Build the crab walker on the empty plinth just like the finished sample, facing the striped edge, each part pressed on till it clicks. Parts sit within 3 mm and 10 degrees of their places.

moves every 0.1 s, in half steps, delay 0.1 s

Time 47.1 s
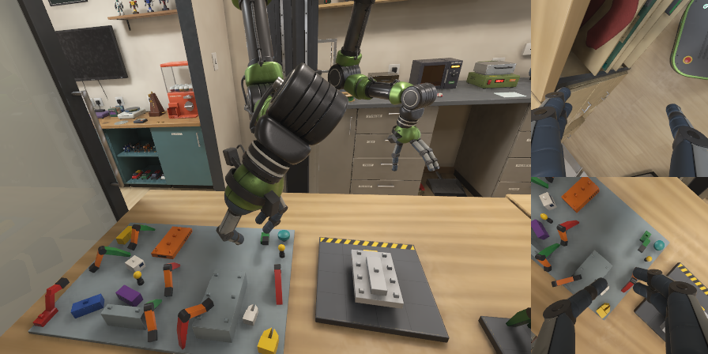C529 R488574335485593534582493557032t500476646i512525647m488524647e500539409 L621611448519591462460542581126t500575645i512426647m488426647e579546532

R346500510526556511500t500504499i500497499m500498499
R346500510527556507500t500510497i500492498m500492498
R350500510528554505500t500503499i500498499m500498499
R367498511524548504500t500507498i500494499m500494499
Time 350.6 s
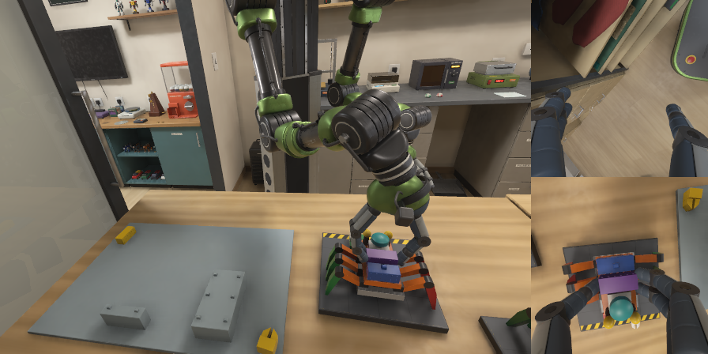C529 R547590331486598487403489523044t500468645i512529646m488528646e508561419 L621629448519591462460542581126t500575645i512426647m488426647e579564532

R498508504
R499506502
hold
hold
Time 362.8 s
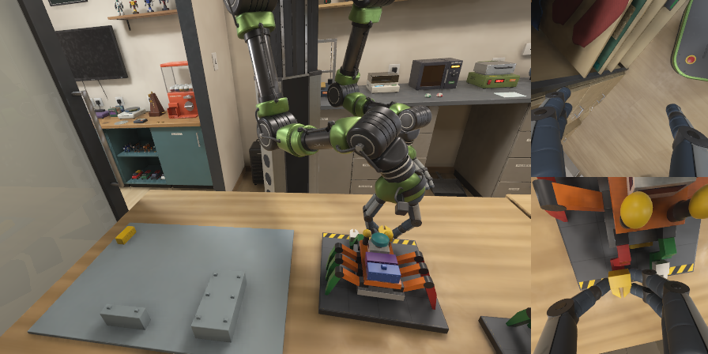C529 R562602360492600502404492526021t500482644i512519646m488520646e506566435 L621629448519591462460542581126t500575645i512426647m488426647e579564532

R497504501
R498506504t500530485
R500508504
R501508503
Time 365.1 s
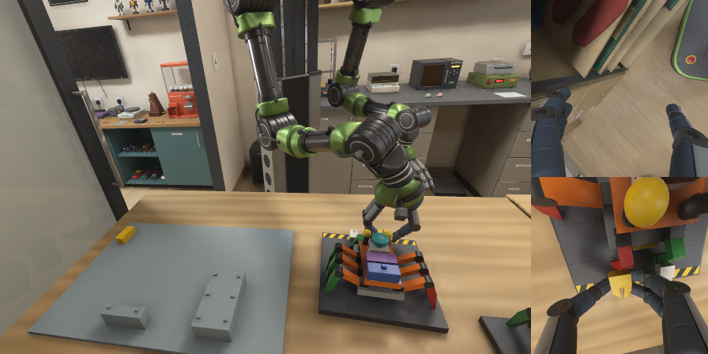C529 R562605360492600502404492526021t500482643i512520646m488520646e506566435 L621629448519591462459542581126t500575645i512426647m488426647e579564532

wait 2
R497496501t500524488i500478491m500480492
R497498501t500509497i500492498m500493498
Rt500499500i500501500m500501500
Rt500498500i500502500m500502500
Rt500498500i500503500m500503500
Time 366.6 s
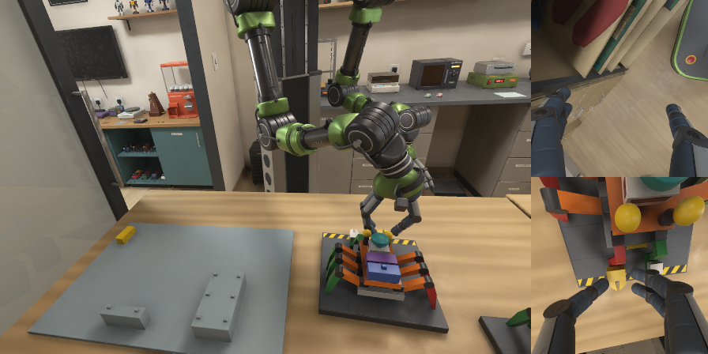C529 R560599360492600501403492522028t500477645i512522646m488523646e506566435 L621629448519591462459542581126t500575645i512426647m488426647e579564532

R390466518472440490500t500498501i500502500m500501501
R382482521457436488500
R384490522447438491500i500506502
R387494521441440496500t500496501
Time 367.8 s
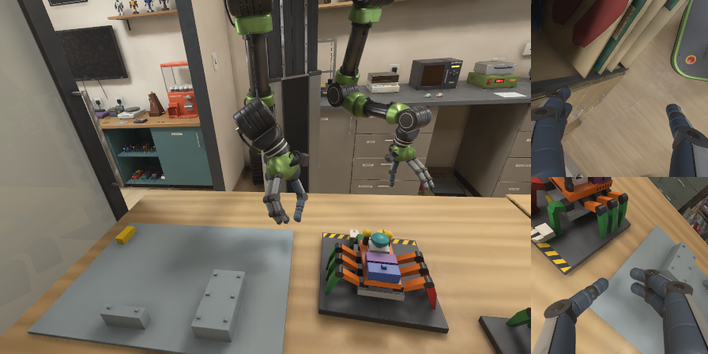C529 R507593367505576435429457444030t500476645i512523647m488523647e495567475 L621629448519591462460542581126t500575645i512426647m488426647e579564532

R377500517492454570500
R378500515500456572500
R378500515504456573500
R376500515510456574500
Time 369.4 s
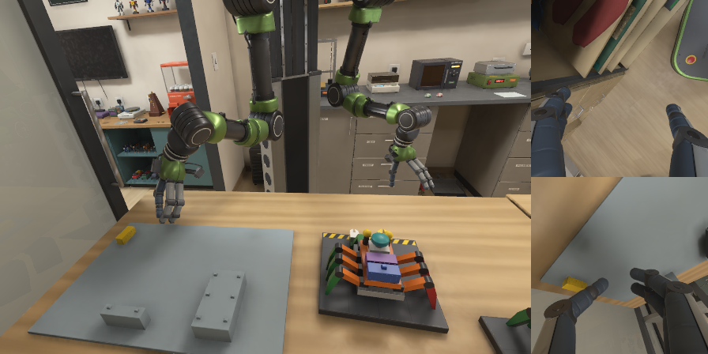C529 R430594376477588459572487432030t500476645i512523647m488523647e497569461 L621629448519591462460542581126t500575645i512426647m488426647e579564532

R386498508564444484500
R385498510559442475500
R387500510551440472500
R399508511535446478500
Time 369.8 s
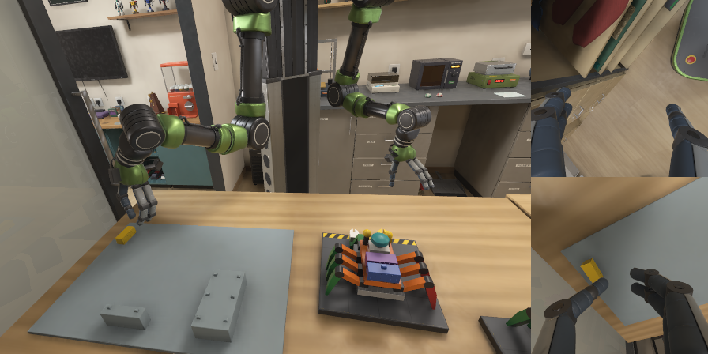C529 R413594378495599486590498455030t500476645i512523647m488523647e485568443 L621629448519591462460542581126t500575645i512426647m488426647e579564532

R419516511522456485500
R449526508509472493500
R475528507
R491522505
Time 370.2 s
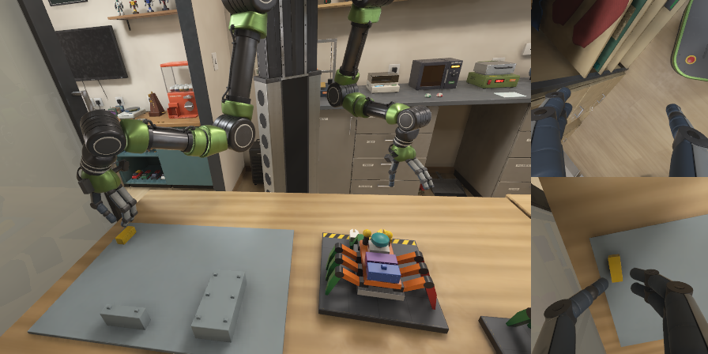C529 R401597380506600499597494476030t500476645i512523647m488523647e474564435 L621629448519591462460542581126t500575645i512426647m488426647e579564532

R499516502
hold
hold
hold
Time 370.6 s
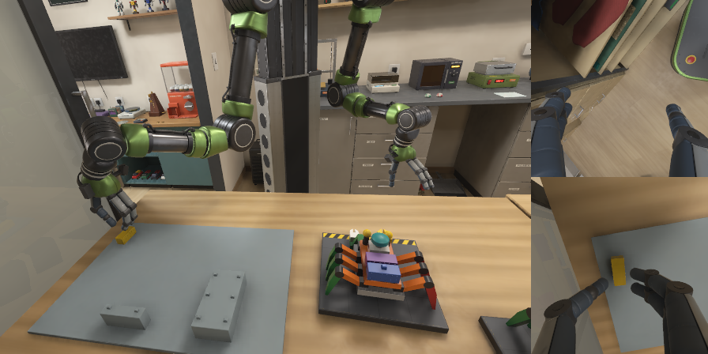C529 R400600380505600499597494478030t500476645i512523647m488523647e474564435 L621629448519591463460542581126t500575645i512426647m488426647e579564532

hold
R501498503
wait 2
R501498503500498500500
R501500503
R501512503
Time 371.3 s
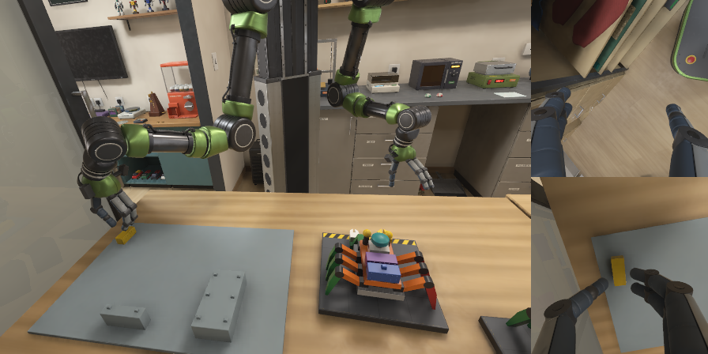C529 R400600380505600499597494478030t500476645i512523647m488523647e474565435 L621629448519591463460542581126t500575645i512426647m488426647e579564532

R502526505500498500500
R502538505
R503542503t500504500i500496500m500496500
R501536503t500505500i500495500m500495500
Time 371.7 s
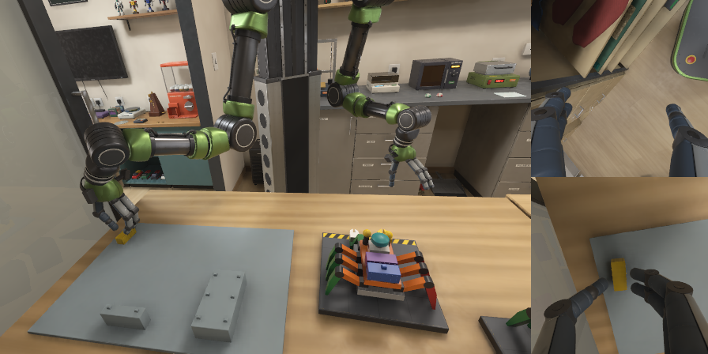C529 R400604380506600499598494479030t500476645i512523647m488523647e475565436 L621629448519591463460542581126t500575645i512426647m488426647e579564532

R501528503t500505500i500495500m500495500
R501516503t500505500i500495500m500495500
R501508503t500505500i500495500m500495500
Rt500501500i500499500m500498500
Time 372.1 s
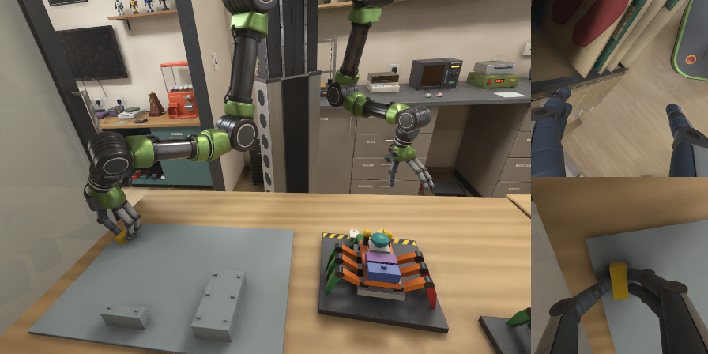C529 R400609380505600499598494479019t500482646i512518647m488518647e475565437 L621629448519591463460542581126t500575645i512426647m488426647e579564532

Rt500512495i500490496m500490496
Rt500525487i500480491m500480491
Rt500534479i500473486m500472486
Rt500532480
Rt500531481i500473487
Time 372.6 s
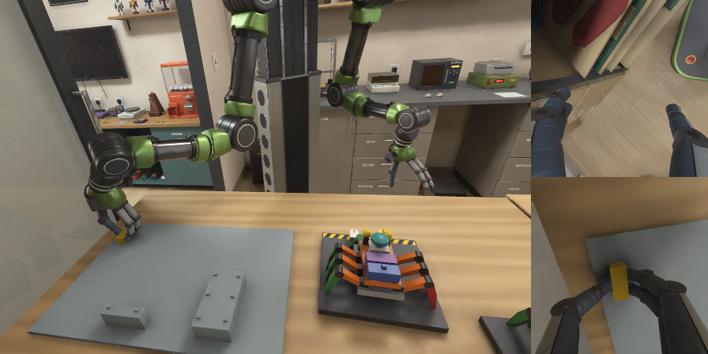C529 R400609380505600499598494479015t500485644i512516646m488516646e475565437 L621629448519591463460542581126t500575645i512426647m488426647e579564532

R502494501t500530482
R502486501
R502472501
R501462503
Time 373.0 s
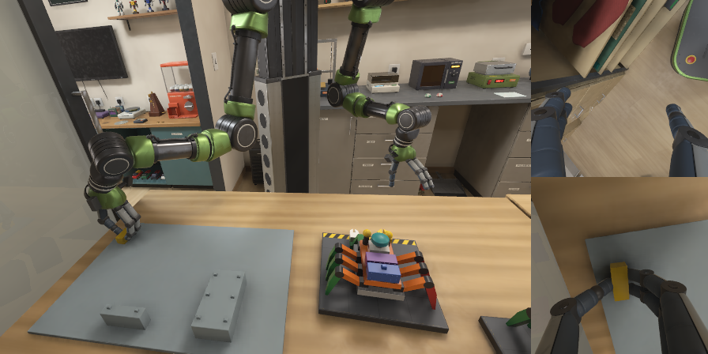C529 R400608380506600499598494479014t500485644i512516646m488516646e475565437 L621629448519591463460542581126t500575645i512426647m488426647e579564532

R501468503
hold
R501490503
hold
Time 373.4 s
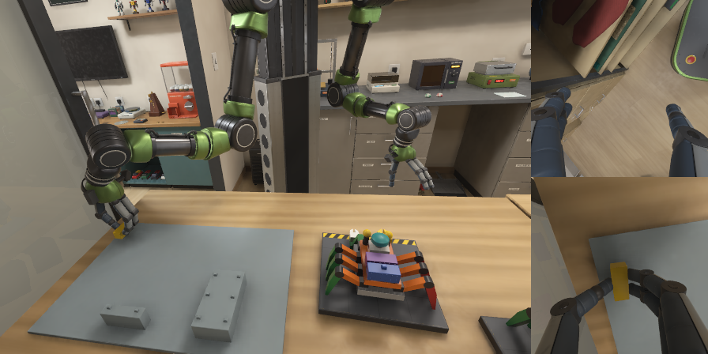C529 R400604380505600499598494479014t500485644i512516646m488516646e475565436 L621629448519591463460542581126t500575645i512426647m488426647e579564532

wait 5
R502498501
hold
hold
R504474502
R508446501500498500500
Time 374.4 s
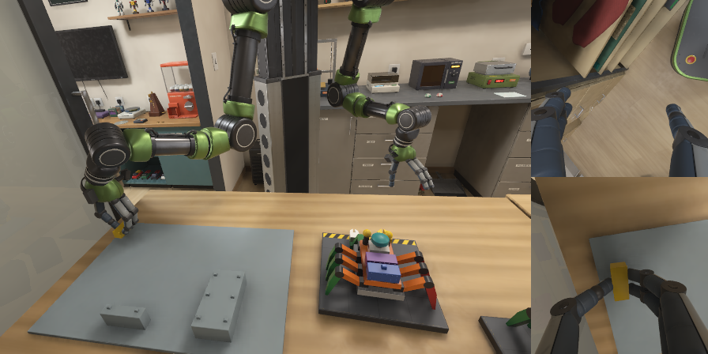C529 R400604380505600499598494479014t500485644i512516646m488516646e475565436 L621629448519591463460542581126t500575645i512426647m488426647e579564532

R527410492500492500500
R554388482500484500500t500530483i500472486m500472485
R589388469500472500500
R618404459500464500500
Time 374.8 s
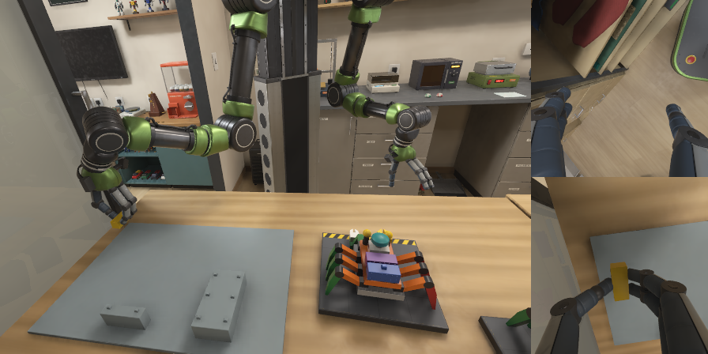C529 R404593379505600499598495482014t500485644i512516646m488516646e475565435 L621629448519591463460542581126t500575645i512426647m488426647e579564532

R638428452501458498500
R648448448501456498500
R654466446502452496500
R656476445502452496500
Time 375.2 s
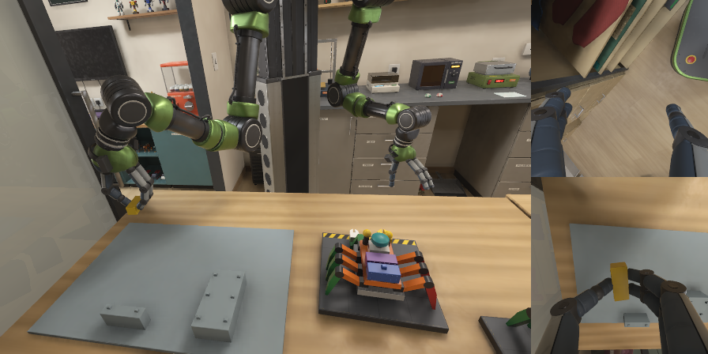C529 R423580371505600500600495503014t500485644i512516646m488516646e480565434 L621629448519591463460542581126t500575645i512426647m488426647e579564532

R659484444500452496500
R659490444500452496500
R659494444500450496500
R659496444502450496500
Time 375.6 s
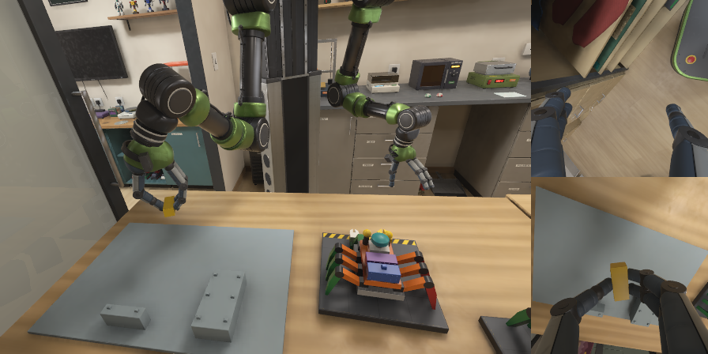C529 R447577362506600502596494528014t500485644i512516646m488516646e486566434 L621629448519591463460542581126t500575645i512426647m488426647e579564532

R659498444501450498500
R660500442501452498500
R660500442499452497500
R661500443500452496500
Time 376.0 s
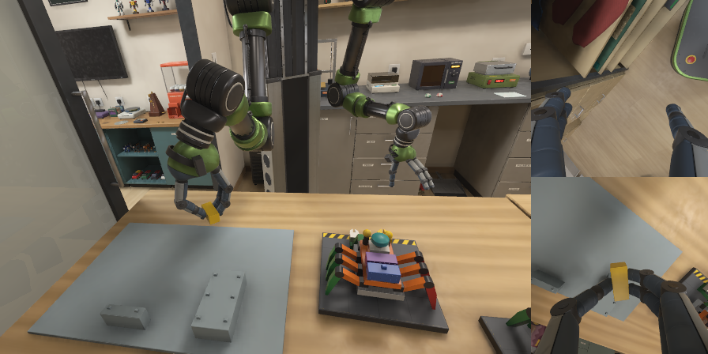C529 R471576353505600505585493552014t500485644i512516646m488516646e492566432 L621629448519591463460542581126t500575645i512426647m488426647e579564532

R661500443502450496500
R660500442502450496500
R659500444501450498500
R659502444501452498500
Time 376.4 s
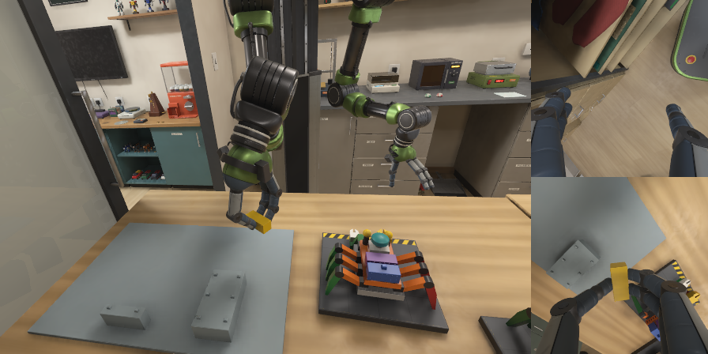C529 R496576343504600507568492573014t500485644i512516646m488516646e498564426 L621629448519591463460542581126t500575645i512426647m488426647e579564532

R661502443501452498500
R660502442501452498500t500529484
R660504442500452496500
R654506444500452496500
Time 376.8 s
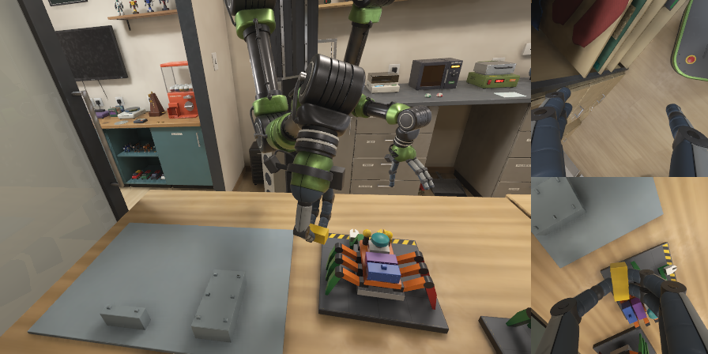C529 R521577334502600509547491588014t500485644i512516646m488516646e506560417 L621629448519591463460542581126t500575645i512426647m488426647e579564532

R633514454499460497500
R604522464499468497500
R563528479
R533532490
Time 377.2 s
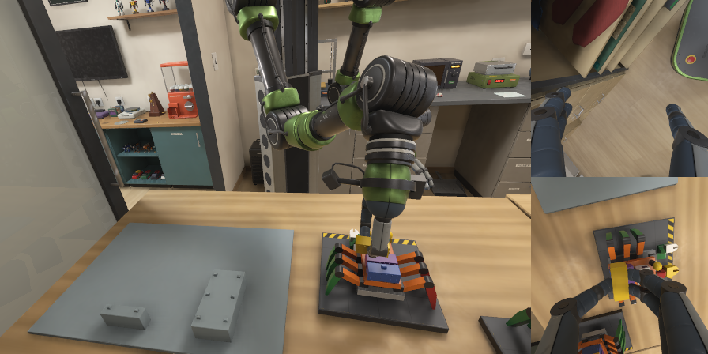C529 R542578326501599510526490596014t500485644i512516646m488516646e514555410 L621629448519591463460542581126t500575645i512426647m488426647e579564532

R512526497
R502518501500498500500
hold
hold
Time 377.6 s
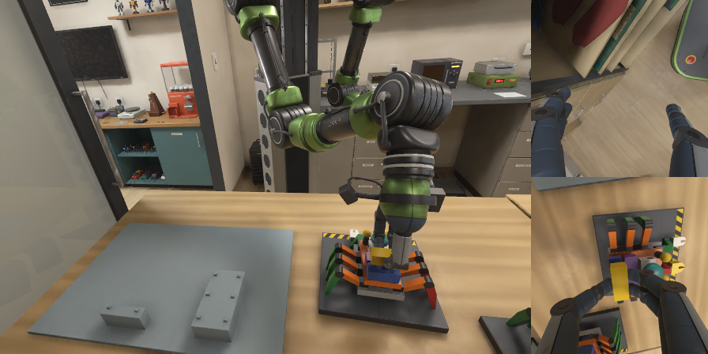C529 R547583324501599510522490597014t500485644i512516646m488516646e515555410 L621629448519591462460542581126t500575645i512426647m488426647e579564532

hold
hold
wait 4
R496500500
R494500499499500497500
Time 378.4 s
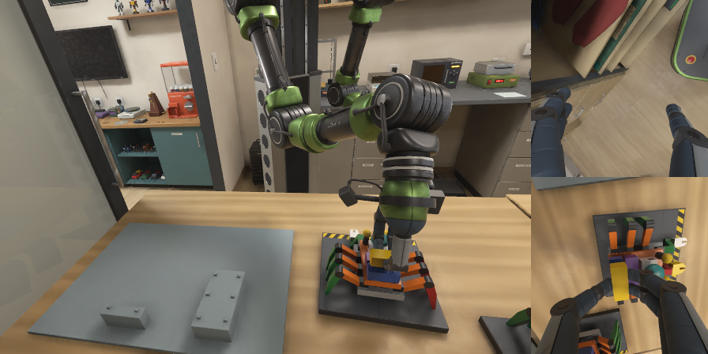C529 R546583324501599510521490597014t500485644i512516646m488516646e515555410 L621629448519591462460542581126t500575645i512426647m488426647e579564532

R494502499
R497504501
R499506502
R501508503t500529485i500471485m500471485
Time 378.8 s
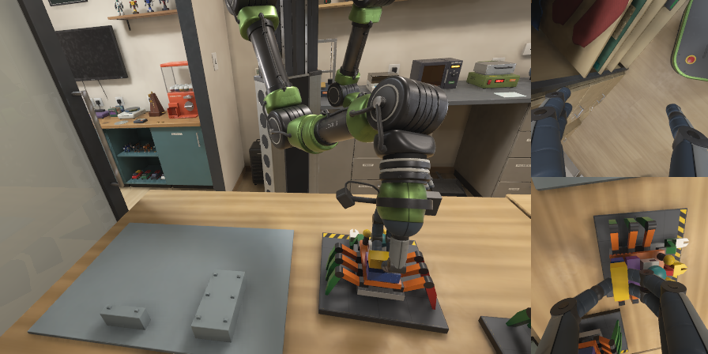C529 R546584324502600510521490597014t500485644i512516646m488516646e515555410 L621629448519591462460542581126t500575645i512426647m488426647e579564532

R501508503
R501508503
hold
hold
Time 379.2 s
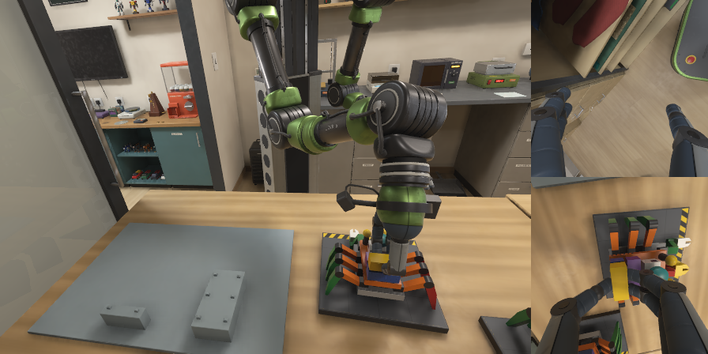C529 R546585324502600510521490597014t500485644i512516646m488516646e514555411 L621629448519591462460542581126t500575645i512426647m488426647e579564532

hold
R499500502
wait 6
R499508502
R498518504
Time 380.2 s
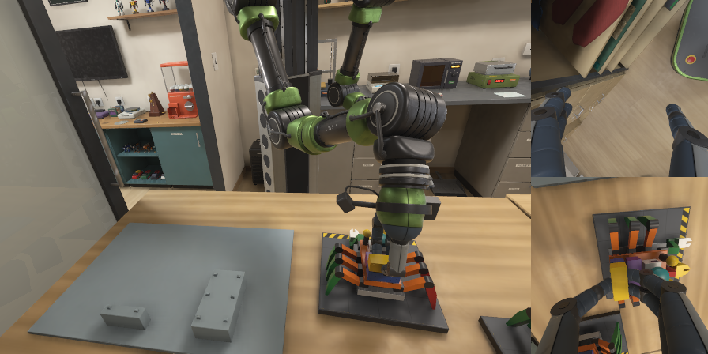C529 R546586324502600510521490597014t500485644i512516646m488516646e514555411 L621629448519591462460542581126t500575645i512426647m488426647e579564532

R498524504
R498528504
R498530504
R498526504t500532481i500474488m500473487
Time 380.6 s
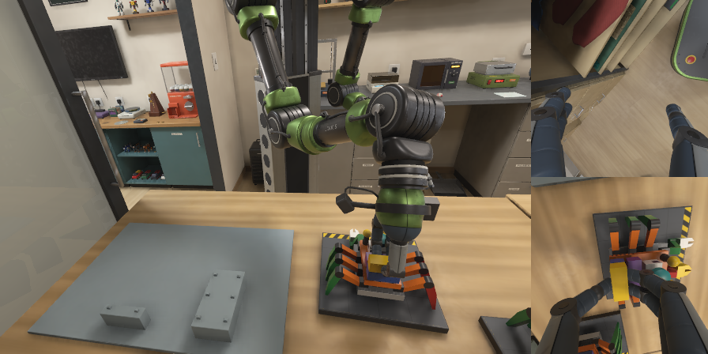C529 R546587324502600509521491597014t500485644i512516646m488516646e514555411 L621629449519591462460542581126t500575645i512426647m488426647e579564532

R499514502
R499502502
R499496502
R499492502
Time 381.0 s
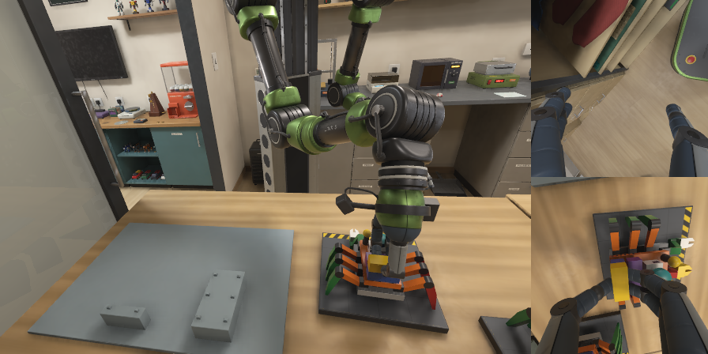C529 R546587324502600509521491597014t500485643i512516646m488516646e514555411 L621629448519591462460542581126t500575645i512426647m488426647e579564532

R498492504
hold
hold
hold
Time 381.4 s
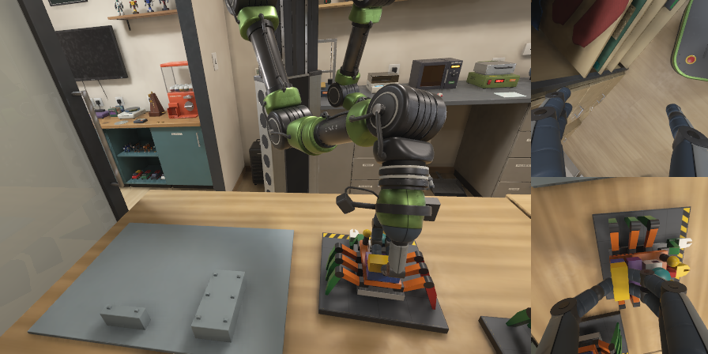C529 R546586324502599510521490597014t500485644i512517646m488516646e514556411 L621629448519591463459542581126t500575645i512426647m488426647e579564532

R499496502t500517493i500485495m500485495
R499500502t500501500i500499500m500499500
Rt500499500i500501500m500501500
Rt500498500i500502500m500502500
R499500502t500498499i500503499m500503499
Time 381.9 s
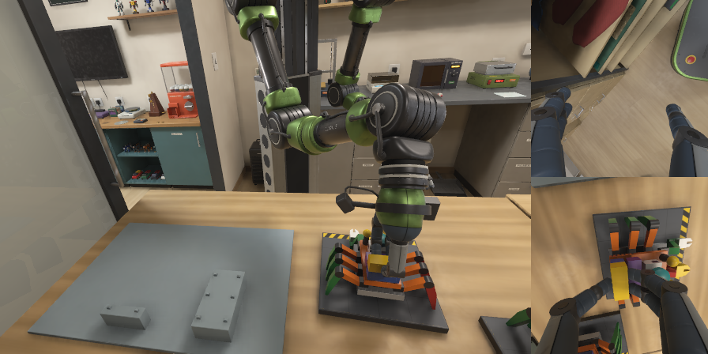C529 R546586324502600509521490597019t500483644i512518647m488518647e514555411 L621629448519591462460542581126t500575645i512426647m488426647e579564532

R499498502
R499492502
R499484502i500501500
R499474502t500498501
R499460502t500492502i500505501m500505501
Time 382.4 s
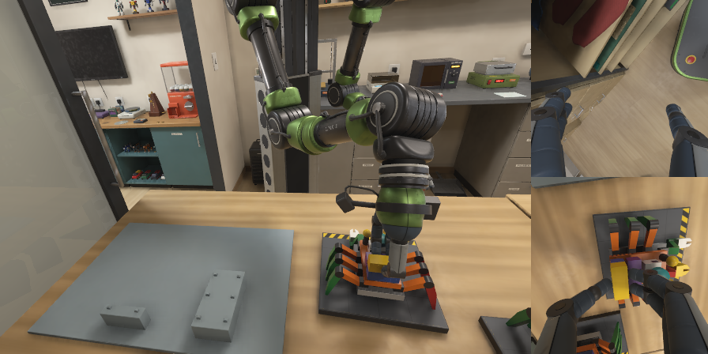C529 R546586324502600510521490597022t500481643i512521646m488521646e514555411 L621629448519591463460542581126t500575645i512426647m488426647e579564532

R498424504t500484502i500514501m500514501
R500390511501498503500t500477501i500521500m500522500
R508374536502494512500t500479500i500520500m500521500
R517382568503488523500i500514500
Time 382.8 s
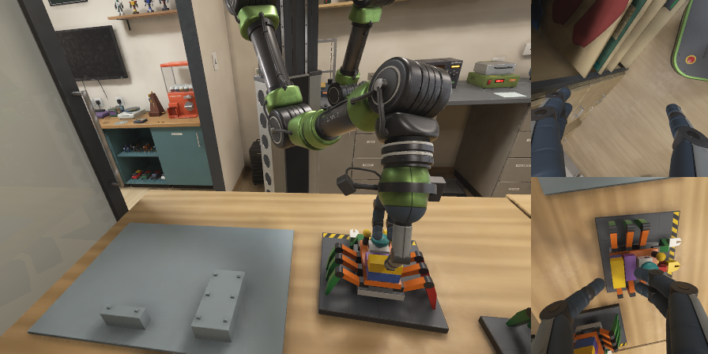C529 R546576324502600509521490597048t500467646i512532647m488532647e516554408 L621629448519591463460542581126t500575645i512426647m488426647e579564532

R526416602502484536500
R533452627503480545500m500502500
R533478627503480545500
R528492614502482540500
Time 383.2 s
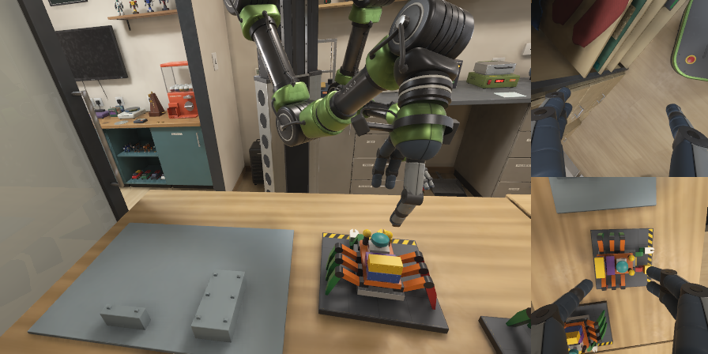C529 R549561337486599510515492599075t500454645i512545647m488546647e522553410 L621629448519591463460542581126t500575645i512426647m488426647e579564532

R520498587500486530500
R512500559501490522500
R507500535501494513500
R502500520
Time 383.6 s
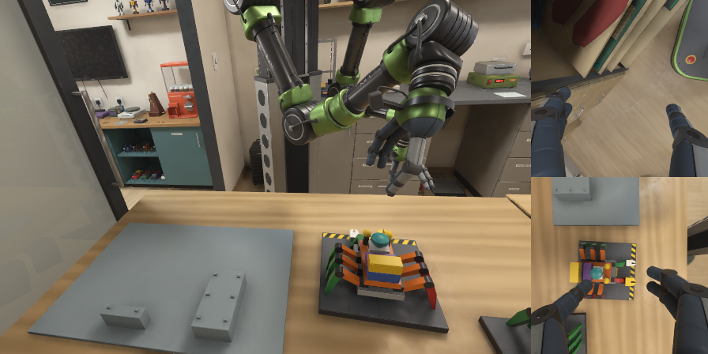C529 R552560352467594508508494600075t500454645i512546647m488546647e526556419 L621629448519591462459542581126t500575645i512426647m488426647e579564532

R502500512500500504500
hold
hold
hold
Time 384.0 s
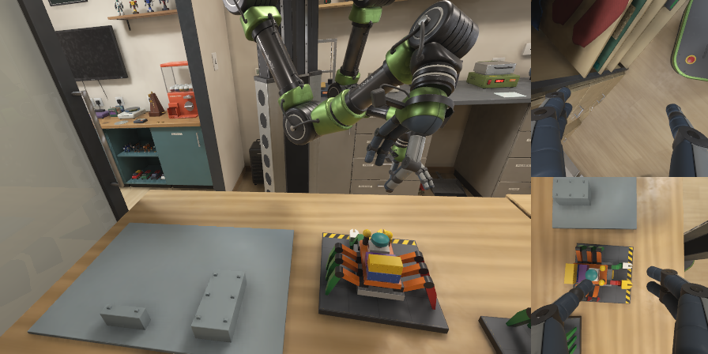C529 R553560354464593508507494600075t500454645i512546647m488546647e526556420 L621629448519591462460542581126t500575645i512426647m488426647e579564532

hold
hold
hold
hold
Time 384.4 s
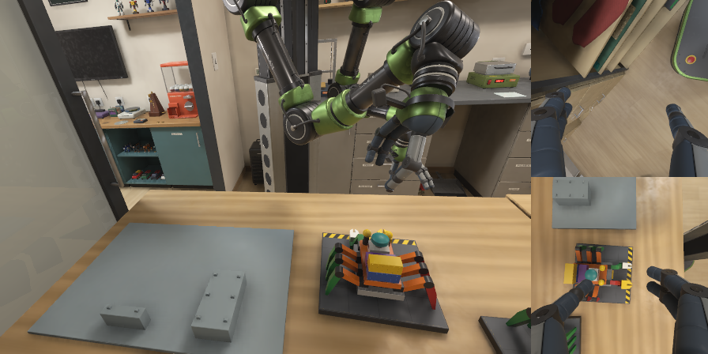C529 R553560354464593508507494600075t500454645i512546647m488546647e526556420 L621629448519591462459542581126t500575645i512426647m488426647e579564532

hold
hold
hold
hold
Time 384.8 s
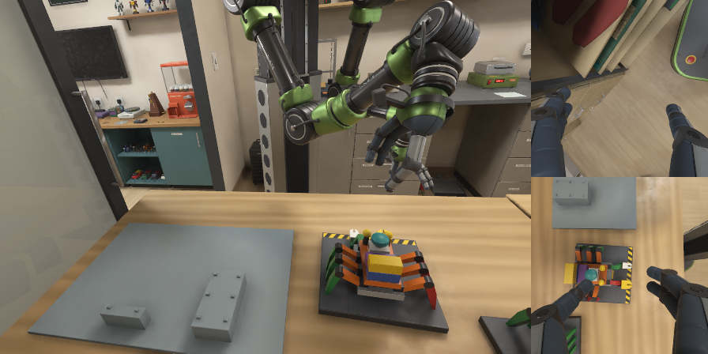C529 R553560354464593508507494600075t500454645i512546647m488546647e526556420 L621629448519591462459542581126t500575645i512426647m488426647e579564532

done
